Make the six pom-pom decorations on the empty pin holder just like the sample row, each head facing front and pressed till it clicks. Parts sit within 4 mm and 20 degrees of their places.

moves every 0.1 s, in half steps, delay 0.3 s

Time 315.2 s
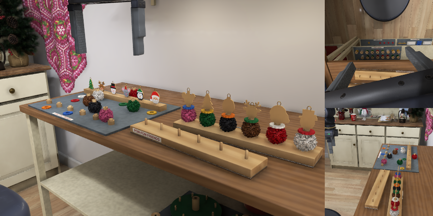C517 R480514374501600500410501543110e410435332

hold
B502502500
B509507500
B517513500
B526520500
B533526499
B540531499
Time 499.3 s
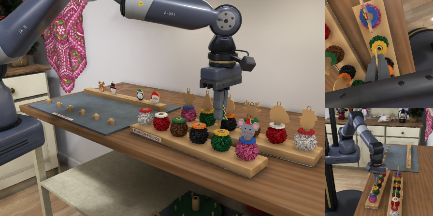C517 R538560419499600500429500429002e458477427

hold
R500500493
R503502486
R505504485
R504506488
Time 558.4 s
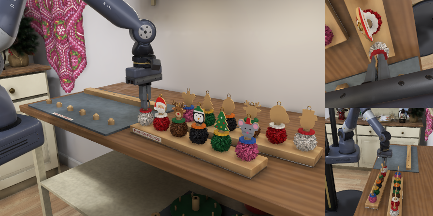C517 R489567468501600500429501430002e431450450

hold
hold
hold
R497520499
R497512499
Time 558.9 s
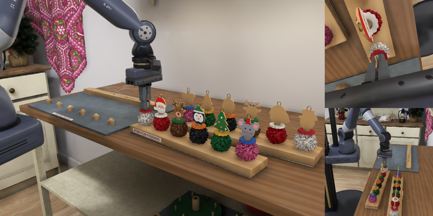C517 R489568468501600500429501430002e431451450

R497504499
R497498499
R497494499
R500492500
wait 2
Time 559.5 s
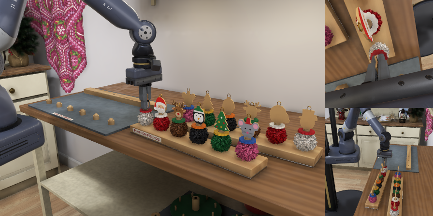C517 R489568468500600500429500430002e431451450

hold
R497502499
R497504499
hold
R500502500
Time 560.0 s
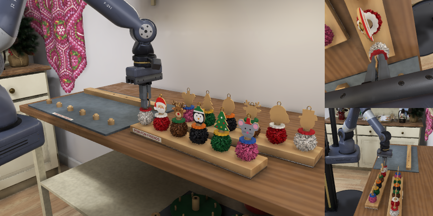C517 R489567468500600500429500430002e431450450

R500502500
hold
hold
R497500499500500500518
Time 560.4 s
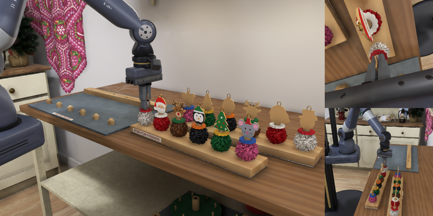C517 R489567468500600500429500430002e431450450

hold
hold
R500500500
hold
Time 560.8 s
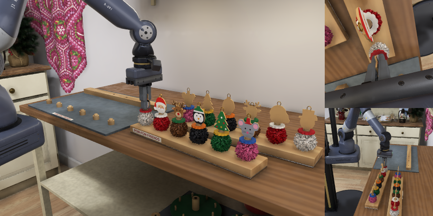C517 R489568468500600500429500430006e431451450

hold
R500482500500500500540
R500462500
R499440498
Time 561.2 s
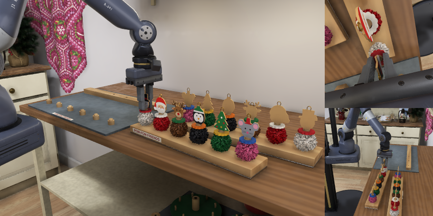C517 R489568468500600500429500430020e431451450

R499428498
R493424493
R482430483
R472444475
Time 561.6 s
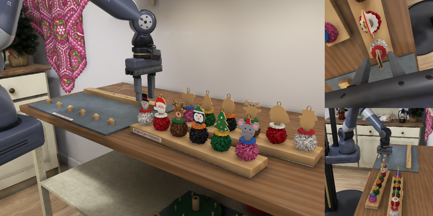C517 R489558468500600500429500430044e427448449

R467458471
R471472473
R479482478
R488492489
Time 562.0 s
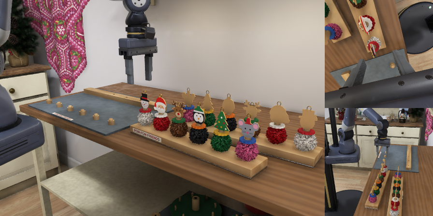C517 R485545464500600500429500430060e417442445

R495498496
hold
hold
hold
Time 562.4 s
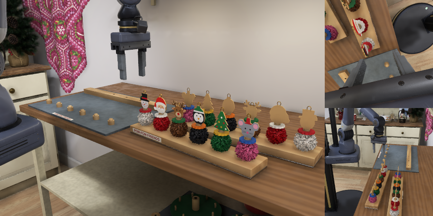C517 R481541460500600500429500430060e411440443

hold
hold
hold
R500500500
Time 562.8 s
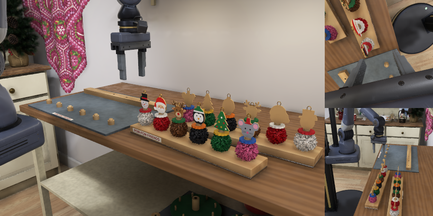C517 R481541460500600500429500430060e411440443

hold
hold
hold
hold
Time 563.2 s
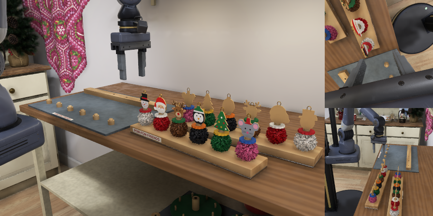C517 R481541460500600500429500430060e411440443

done
